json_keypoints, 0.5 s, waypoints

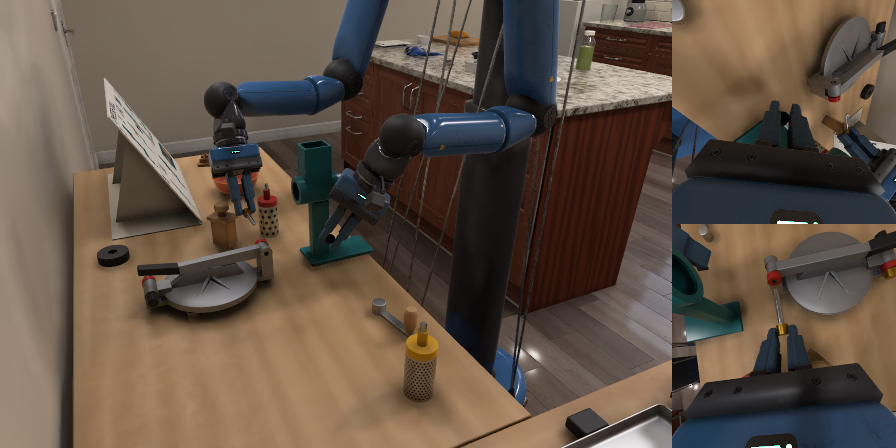R 524 40 99, 2 58 -82, 100 -4 0, 15. L 410 202 84, 49 -21 -84, 69 -49 53, 16. Base. Camera 738 968 532, -36 -82 -45, -91 41 -1
{"right": {"points": [521.2, -29.2, 197.4, 506.8, 40.5, 99.2, 541.3, 39.2, 99.3]}, "left": {"points": [351.4, 227.4, 185.6, 422.7, 192.7, 93.8, 397.9, 210.5, 74.8]}, "base": [0.0, 0.0, 0.000]}

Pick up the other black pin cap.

{"right": {"points": [521.6, -29.1, 196.7, 514.5, 40.3, 98.7, 534.4, 39.6, 98.7]}, "left": {"points": [416.5, 254.4, 175.7, 478.5, 187.3, 97.2, 462.8, 190.0, 85.1]}, "base": [0.0, 0.2, 0.000]}
